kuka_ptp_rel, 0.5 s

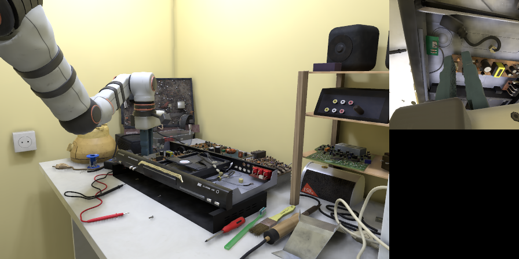R joints 33 5 76 4 -109 -78, 492 -255 830, 0 0 -100, 97 -23 0, 13. Torso joints 766. Camera -353 -533 1070, 97 14 -19, 15 -99 0

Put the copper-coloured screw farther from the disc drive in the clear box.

PTP_REL {A1 -0.20, A2 0.23, A3 -1.14, A4 0.19, A5 1.32, A6 -0.15}
